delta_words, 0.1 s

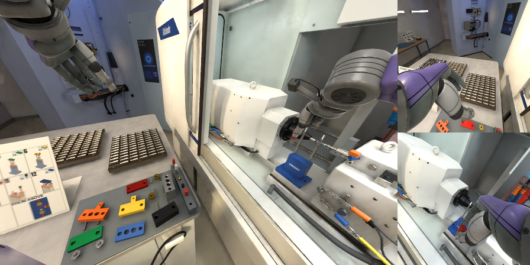R 316 218 366, -7 98 19, 68 -9 73, 5, tips 15 33 124, 16 61 125, 7 45 63, -10 43 56. L -238 69 343, 25 87 43, 87 0 -50, 52, tips 15 -13 124, 21 -80 126, 4 -80 125, -12 -81 122. Base. Head 15 31. Camera 1456, 0 52 86, 100 0 0

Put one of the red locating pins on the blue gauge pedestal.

R right 33 up 4 away 6 cw 10 close 5t501510497i502490497m500500500r500500500 L right 0 open 1t500500500i500501500m500500500r500501500 B500500500
